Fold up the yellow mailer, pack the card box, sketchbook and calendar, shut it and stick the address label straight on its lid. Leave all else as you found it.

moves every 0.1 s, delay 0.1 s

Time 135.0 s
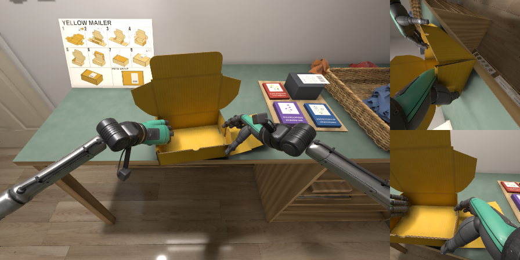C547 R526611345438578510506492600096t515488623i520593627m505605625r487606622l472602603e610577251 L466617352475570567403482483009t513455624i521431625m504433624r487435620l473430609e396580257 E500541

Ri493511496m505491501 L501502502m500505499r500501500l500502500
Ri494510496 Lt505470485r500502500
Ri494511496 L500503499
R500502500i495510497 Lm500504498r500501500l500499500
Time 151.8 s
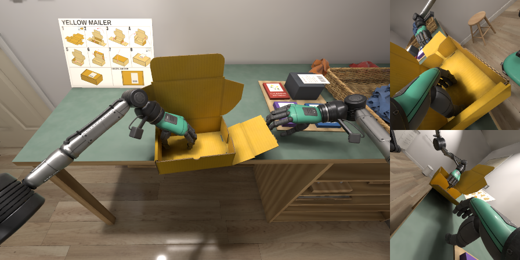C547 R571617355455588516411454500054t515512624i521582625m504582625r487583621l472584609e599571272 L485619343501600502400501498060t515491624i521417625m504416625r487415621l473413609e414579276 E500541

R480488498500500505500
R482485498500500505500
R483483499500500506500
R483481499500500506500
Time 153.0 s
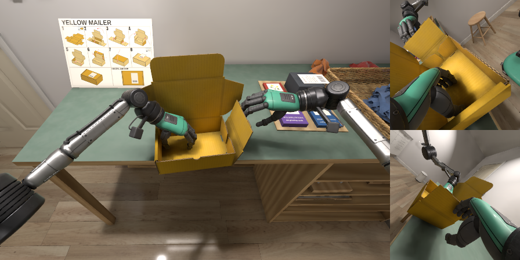C547 R544599352448584517415448501054t515512624i521582625m504581625r487583621l472584609e602576266 L485619343501600502400501498060t515491624i521417625m504416625r487415621l473413609e414579276 E500541

hold
hold
hold
R492499502500494499500
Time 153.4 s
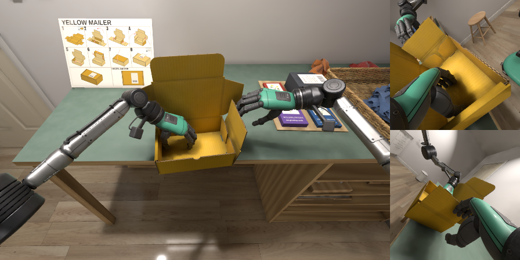C547 R542598351449584517414448501054t515512624i521582625m504581625r487583621l472584609e602576266 L485619343501600502400501498060t515491624i521417625m504416625r487415621l473413609e414579276 E500541

R485498503500489498500m500502500
R481498502500492495500
R481499500501497493500
R481500498501499491500
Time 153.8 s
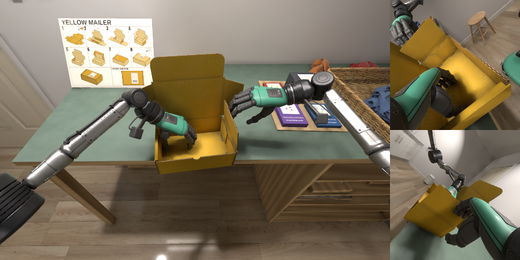C547 R536597351452587512412453491055t515512624i521582625m504582625r487583621l472584609e598575271 L485619343501600502400501498060t515491624i521417625m504416625r487415621l473413609e414579276 E500541

R482502498501500490500
R483506499501500489500m500499500
R483511499501500487500i501502500
R486514499501500485500i501502500
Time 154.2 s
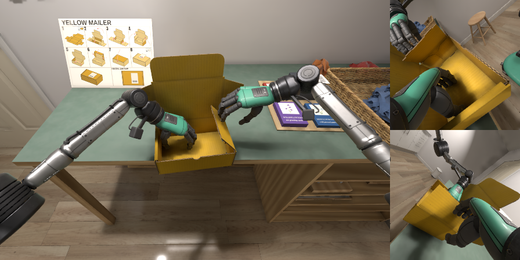C547 R529598351466593513406467490054t515512624i520581625m504583625r487583621l472584609e597573273 L485619343501600502400501498060t515491624i521417625m504416625r487415621l473413609e414579276 E500541

R488516500501500485500i501502500
R489516501501500486500i501501501
R490516501501500487500
R493516502501500488500
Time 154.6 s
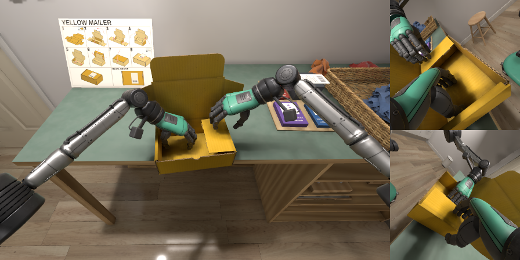C547 R525605350486598515401488490055t515512624i521582625m504582625r487583621l472584609e595572277 L485619343501600502400501498060t515491624i521417625m504416625r487415621l473413609e414579276 E500541

R495516503501500490500
R498511503501500494500
Ri500499500
hold
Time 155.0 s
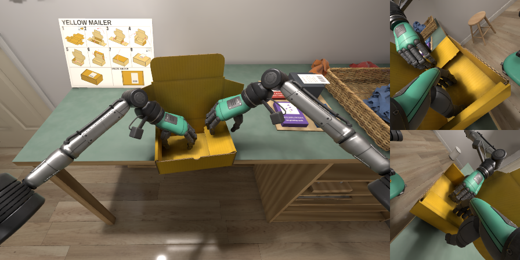C547 R524609351498599516401499489055t515512624i522583626m504582625r487583621l472584609e592571279 L485619343501600502400501498060t515491624i521417625m504416625r487415621l473413609e414579276 E500541

hold
R500504501t500505500i499501499r500495500l500495500
R500507501501499500500
R501508501t500505500i500501500r500495500l500495500
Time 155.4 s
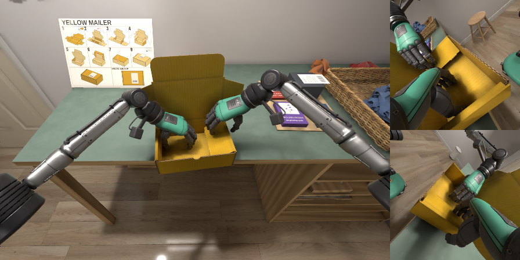C547 R524610351498599516401500489054t515513624i521583626m504582625r487582621l472583609e592571279 L485619343501600502400501498060t515491624i521417625m504416625r487415621l473413609e414579276 E500541

R501508502500498500500t500504500r500495500l500495500
R501508502500498500500t500504500r500495500l500495500
R500508501501499500500r500495500l500495500
R502508501t500503500r500495500l500495500
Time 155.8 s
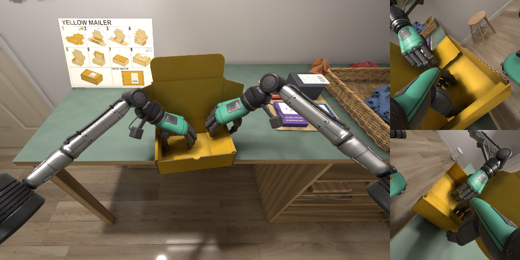C547 R524613351497598518401500486049t515519624i521584625m504582625r487574621l472575609e592572279 L485619343501600502400501498060t515491624i521417625m504416625r487415621l473413609e414579276 E500541

R503508502501500500500t500503500r500501500l500495500
R504508502501500500500t500503500l500495500
R504508501501500500500t500503500l500495500
R504507501501500500500t500503500l500495500
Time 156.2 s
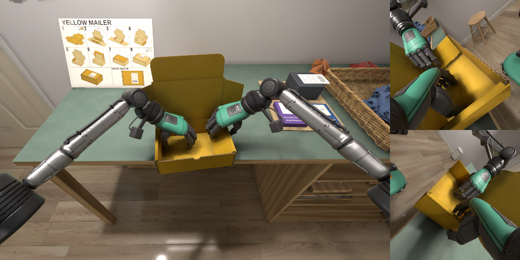C547 R524615351497598519401500486046t515522624i521584626m504582625r487575621l472570609e592573278 L485619343501600502400501498060t515491624i521417625m504416625r487415621l473413609e414579276 E500541

R504507502501500500500t500503500r500500501l500495500e505499497
R504506502501500500500t500503500l501499500
R504504502501500501500t500503500l501500500
R504504502501501501500t500503500
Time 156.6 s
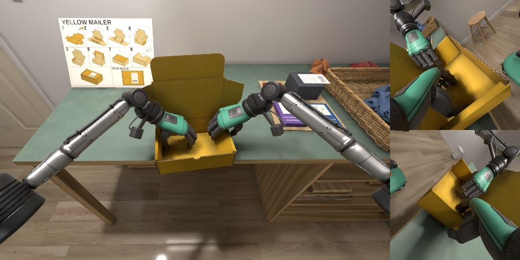C547 R526617351497597522401500485042t515526624i521584626m504582625r487576622l472567609e594573277 L486619343501600502400501498060t515491624i521417625m504416625r487415621l473413609e414579276 E500541

R504504501501501500500t500503500
R504504501t500503500r500500499
R504504502500500500500t500503500l501499500
R504505502t499503500
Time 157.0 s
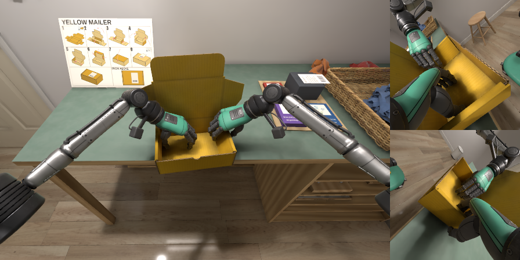C547 R527618351496597524401500486038t516530624i521584626m504582625r487576622l472569610e595573276 L485619343501600502400501498060t515491624i521417625m504415625r487415621l473413609e414579276 E500541

R504505501500501500500
Rt500502500l501499500
R503503502t500502500l501499500
R503503502t500503500
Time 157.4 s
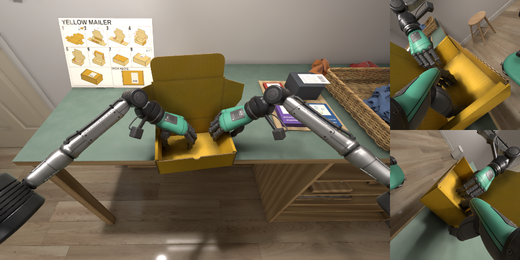C547 R527619351496597525401500486035t515533624i521584626m504582625r487577621l472571610e595574275 L486619343501600502400501498060t515491624i521417625m504415625r487415621l473413609e414579276 E500541

R503503502r501500500l501499499
Rt500503500l501500499
R503503501
R503503501t500502500r500500501
Rt500503500l500499500
Rl500499500
Rt500503500r500499500
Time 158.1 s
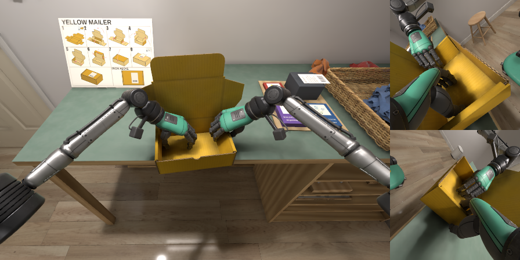C547 R528619351496597525401500486031t515537624i521584626m504582625r488579622l472573609e595574275 L486619343501600502400501498060t515491624i521417625m504415625r487415621l473413609e414579276 E500541

Rt500503500l501499500
hold
R503502502500500501500t500503500
Rt500499500l501507500
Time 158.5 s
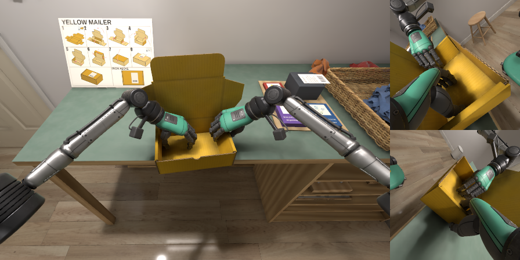C547 R528619351496597525401500486028t515541624i521584626m504582625r488580622l472573609e595574275 L485619343501600502400501498060t515491624i521417625m504415625r487415621l473413609e414579276 E500541

R503502502499501501500t501510496i499493500m500496500r500498499
R502501502499501502500t502521490i499487499m500493499r500496499
R502500502499500503500t503528485i499482498m500490498r500495499
R503498502499500503500t503526486l500499500
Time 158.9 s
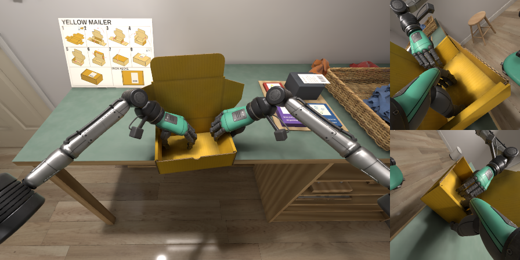C547 R528619351493597525401497486022t515544623i521582626m504581625r487579621l473580609e595574274 L485619343501600502400501498060t515491624i521417625m504415625r487415621l473413609e414579276 E500541

R502497501499501504500m500491498r500495500
R501496501500501504500l500498500
R501495502500500504500t503523488i500484498m500491499r500494499
R501495502500500504500t503523488l500498500
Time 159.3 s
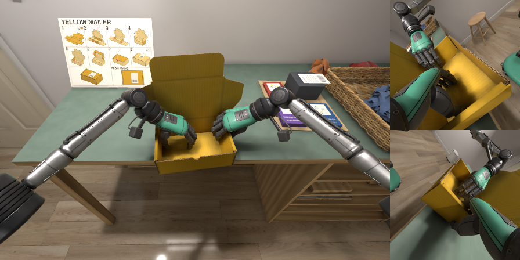C547 R528619351489597524401492486017t515547622i521579626m504579625r487578622l473579609e596575273 L485619343501600502400501498060t515491624i521417625m504416625r487415621l473413609e414579276 E500541

R500495501499500504500t503523488m500492498r501494499
R500495501499500505500t503523488i499488497l500497500
R500495501499500505500t503524488i499488497m500492498
R500495501500501504500r500495500l500497500 Lt500499500
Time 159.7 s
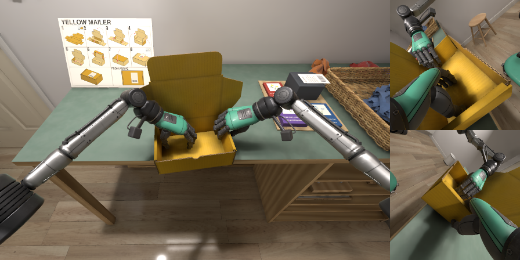C547 R529618351483596523402486486009t516550621i521573625m504575624r488575621l473577609e596575272 L485619343503600502400503498060t515492624i521418625m504416625r487415621l473413609e414579275 E500541

R499494501500501504500t503524488
R500494500499500504500r500495499l500497500
Rt503526487r500495499
R500496501500500503500
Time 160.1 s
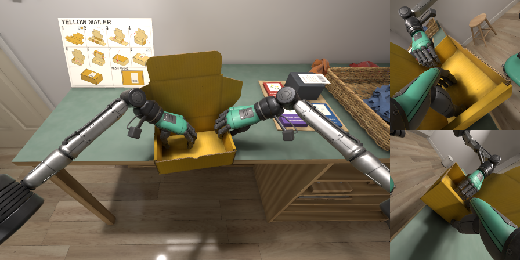C547 R529618351480595522402483486007t516549623i520571624m504572624r488573621l473576609e596576272 L486618343503600502400503498060t515492624i521418625m504416625r487415621l473413609e414579275 E500541

Rt503527486i500493499
hold
R499497500504501500500t502522489i500496500m500498500
R499498498510501497500t501518491i500498500m500499500
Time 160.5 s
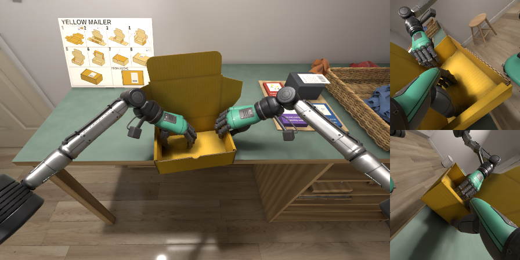C547 R529617351480595523402483486007t516549623i521570624m504572624r488573621l473576609e596576272 L486618343503600502400503498060t516492624i521418625m504416625r487415621l473413609e414579275 E500541

R498499496515500495500t500516493i500499500r500497499
R498499496517500494500t500514494i500499500m501500500
R497500496517500494500t500512495i500499500
R497502496516500493500t500512495m500498500r500498500l500498500
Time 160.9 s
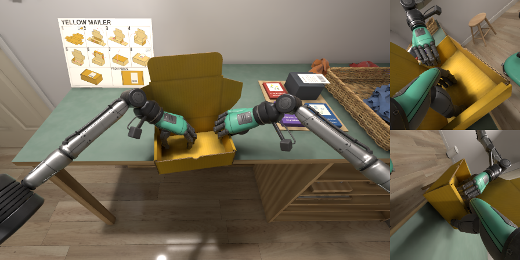C547 R529617351488589543401495484007t516550623i521572625m504573625r488572621l473574609e600576267 L485619343502600502400502498060t515492624i521418625m504416625r487415621l473413609e414579275 E500541

R497503496516500493500
R497503496517500493500
R497504496517500492500t500512495r500499500
R496504495516500492500t500513495i500496499m500497499r500499500l500499500
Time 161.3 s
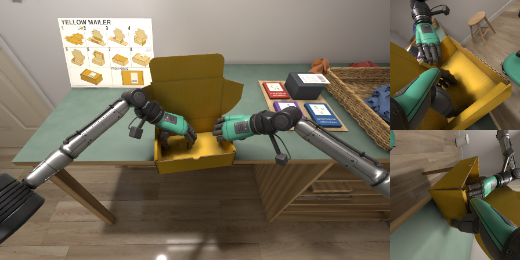C547 R529617351497577564402509485007t516549624i521572625m504572625r488571621l473572609e604576262 L485619343501600502400501498060t515492624i521418625m504416625r487415621l473413609e414579276 E500541

R496505496512499494500
R498506497506499497500r500499500
R499508498i500498500m500499500
R499510499r500499500
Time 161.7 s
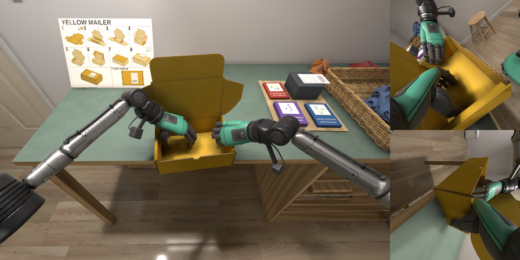C547 R528617351502567575403518486007t516548624i521571625m504570624r488569621l473571609e606577258 L485619343501600502400501498060t515492624i521417625m504416625r487415621l473413609e414579276 E500541

R499512499t499514494l500499500
R499513498t499514495
R499514499t500513495r500499500
Rt500514495
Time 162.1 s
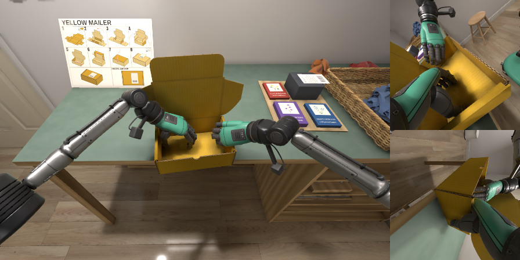C547 R528617351502567574402517486008t514547624i521571625m504569624r488569621l473571609e606577259 L485619343501600502400501498060t515492624i521417625m504416625r487415621l473413609e414579276 E500541

R500513499t502515494i500496499
Rr500499500
hold
R500514499
R501515499
R501517499r500499500
R502519500
R502520500
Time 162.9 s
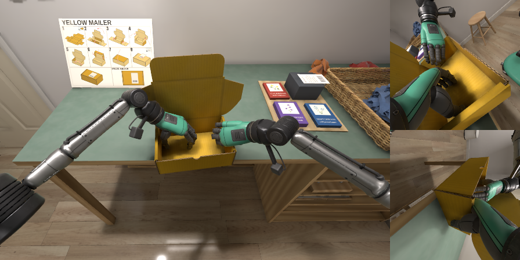C547 R528618351502568574402517487007t514547624i521570624m504569624r488567621l473571609e606577259 L485619343501600502400501498060t515491624i521417625m504415625r487415621l473413609e414579276 E500541

hold
Rr500501500
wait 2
R502520500r500499500
R503521500r500499500
R503523500
R504523500
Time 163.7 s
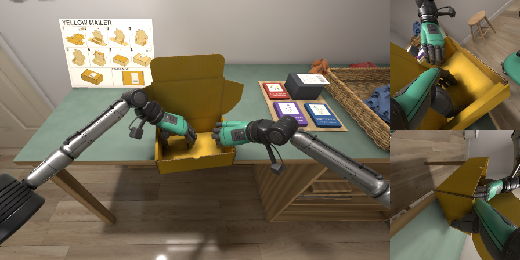C547 R528618351502568573402517487007t513547624i520570624m504569624r488567621l473571609e606577260 L485619343501600502400501498060t514491624i520417625m504415625r487415621l473413609e415579277 E500541

R504523500r500501500
hold
hold
R504524501r500499500
R505525501r500499500
R505526500
R506527501
hold
R506527501
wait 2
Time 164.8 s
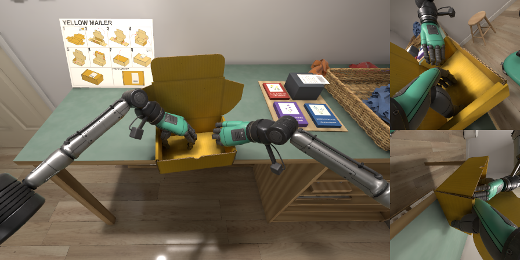C547 R529618351503569572402517488007t512547624i520570624m504569624r488567621l473571609e606577260 L486619343501600502400501498060t514490624i520416625m504415625r487415621l473413609e415579277 E500541

R504523501502498499500t505524490i500493499m500497500l500499500
R503519501500498499500t507532484i500488497m500495498r500499500
R502514501499498500500t507532483i500487497
R500510501499498500500m501494498r500497499l500499500
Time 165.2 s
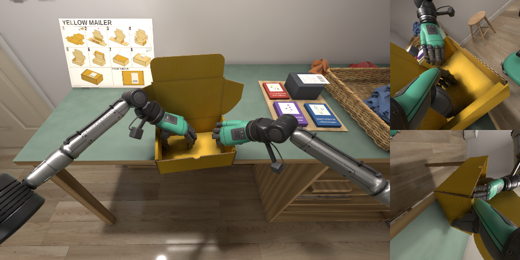C547 R529618351503571570402517488006t512548624i520570625m504569624r488567621l473570609e605577260 L485619343501600502400501498060t514491624i521417625m504416625r487415621l473413609e414579276 E500541

R499506502498499500500
R498502501496499501500r500496499l500499500
R498501501495499503500m500495499
R498500501495499504500
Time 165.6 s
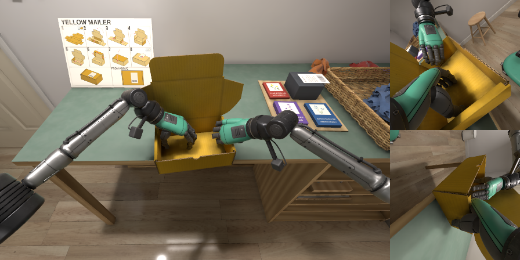C547 R528618350503575567402515487004t512550623i521569625m505569624r488567621l473569609e605577261 L485619343501600502400501498061t515492624i521417625m504416625r487415621l473413609e414579276 E500541

R498499501495499504500
R498498500495500505500
R498498500494500505500
R499498500494500505500t506530485m500494498
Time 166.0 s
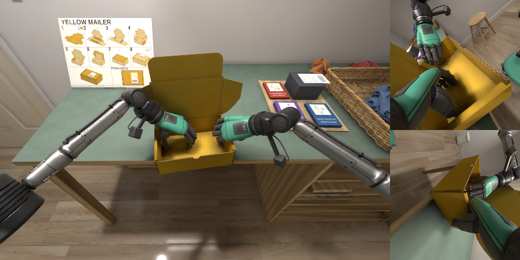C547 R528617351498578562401509486004t512550623i521569625m504569624r488568621l473569609e604576262 L485619343501600502400501498061t515492624i521418625m504416625r487415621l473413609e414579275 E500541

R499497500494500505500
R499497500494500505500t506530484
R499496501494500505500l500499500
R499496501495501505500
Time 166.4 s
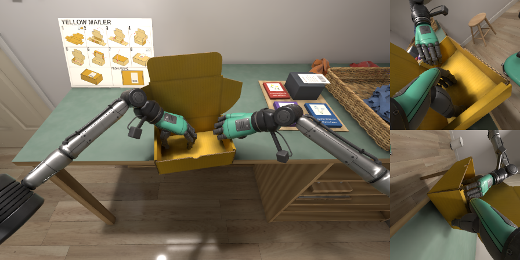C547 R528617351492583555401500485004t512549624i521568624m504569624r488569622l473570609e604576263 L485619343502600502400502498061t515492624i521418625m504416625r487415621l473413609e414579275 E500541

R499497501497501503500
Ri500491497l499498500
hold
hold
R500501499504500497500t505527486i499493498m500495498r500495499
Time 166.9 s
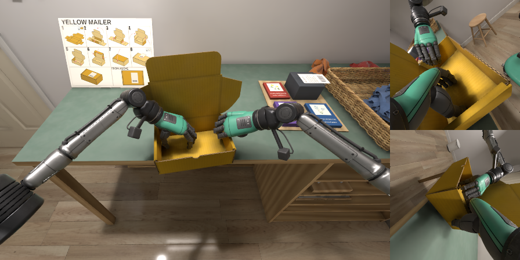C547 R528616351490585552401497486004t512549624i521567624m504569624r488569622l474570609e603576263 L485619343503600502400503498060t515492624i521418625m504416625r487415621l473413609e414579275 E500541

R500503499510500494500t504525489i499494499m500496499
R500504498513500493500t504522490i499495499
R500504498513500492500t503520491
R500504498513499492500t503519492
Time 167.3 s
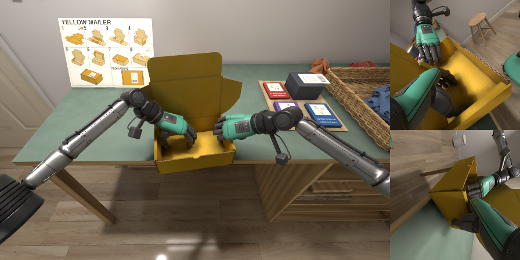C547 R528617351494580560401504485004t513550624i521569625m504569625r487569622l473569609e605576261 L485619343502600502400502498060t515492624i521418625m504416625r487415621l473413609e414579275 E500541

R500505499512499493500t502518492m500496498
R500505499508500495500t501517492r501497499l500501500e503499495
R500507499t499517493
R501509500
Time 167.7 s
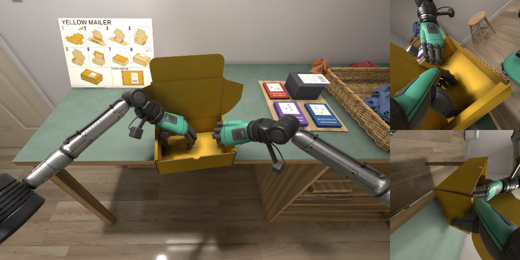C547 R529617351502567574403518486005t515549624i521570625m505569624r488567621l473568609e606576259 L485619343501600502400501498060t515491624i521417625m504415625r487415621l473413609e414579276 E500541

R501511500i500494499m500497500r500499500
R501512500
R502514500t499517493l500499500
Rm500498499
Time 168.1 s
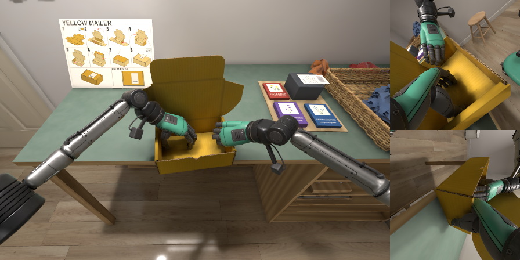C547 R529618351503568574403518487005t514549624i521570625m504569625r488567621l473569609e606576260 L485619343501600502400501498060t515491624i521417625m504415625r487415621l473413609e414579276 E500541

R502514500t503518492
hold
hold
R501509501499500498500t502512496i500496500m500499500r500499500
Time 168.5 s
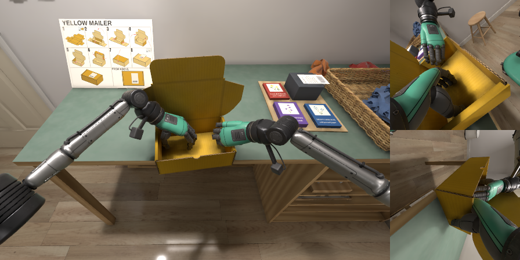C547 R529618351503568573403518487005t514549624i521570625m504569624r488567621l473568609e606576260 L485619343501600502400501498060t515491624i521417625m504415625r487415621l473413609e415579276 E500541

R499505501495501496500t500503499i500499500r500499500
R498501502493501495500t500499500i500501500m500501500r500501500l500501500
R498497502492502495500t500499500i500502500m500502500r500502500l500502500 L498507500
R498496501489502498500t500499500i500502500m500503500r500503500l500503500 L498499500
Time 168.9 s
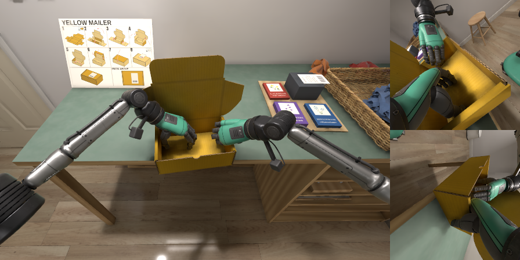C547 R528618351506572569403521487007t513548624i520570625m504569624r488566622l473568609e604576262 L485619343501600502400501498060t515492624i521417625m504416625r487415621l473413609e414579276 E500541

R499497500486502501500t500498500i500503500m500503500r500503500l500503500 L499489499
R499497499484502503500t500490499i500507500m500507500r500507500l500507500 L500480499500499500500m500501500
R500497498484502503500t501482499i500509500m500509500r500508500l500509500 L500476498500498500500
R499497498484501503500t501482500i500506500m500506501r500505500l500505500 L500476497500497500500
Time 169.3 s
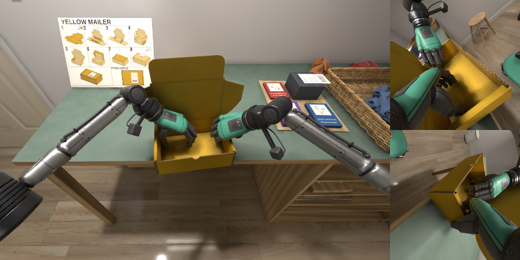C548 R528617350509583555403520486012t514545624i520573625m504572624r488570622l473572609e601575267 L485616342501600501400501498060t515491624i521416625m504415625r487415621l473413609e413578275 E500541

R499497498484501503500t501485500i500502500m500502500r500501500l500501500 L500477497
R499497499484502504500i500498500m500498500r500498500l499497500 L500477498500498500500
R500498499484502503500i500497500m500496500r500496500l499496500 L501477498500498500500
R500498499484502503500i500496500m500496500r500495500l500496500 L501477497499497499500
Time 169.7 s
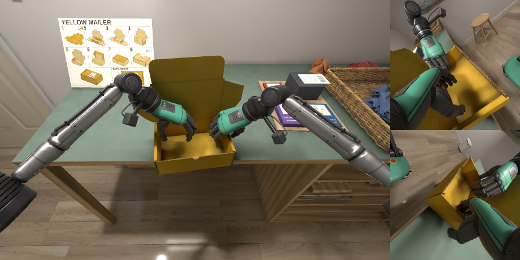C547 R527616348505595531402510485039t515525624i521580625m504579625r488575622l473577609e596574273 L485605341500600502400500494060t515491624i521416625m504416625r487415621l473413609e412576277 E500541

R500498499484502503500i501495500m500496500l500497500 L500477497e495492504
R500499498484502503500i501495500m500496500 L500477498500498500500
R499498499485502503500i500495500m500495500 L500480498500498501500
R499498500491501502500i500496500 L501487498
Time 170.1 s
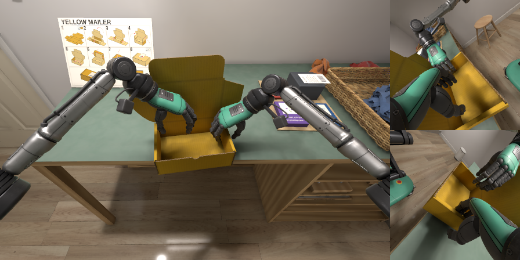C548 R527615347501600507401502486035t515524624i521574625m504574625r488571622l472573609e591573278 L485595340501600501400501491060t515491624i521416625m504416625r487415621l473413609e410572278 E500541

hold
hold
L500500500
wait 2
R500500499
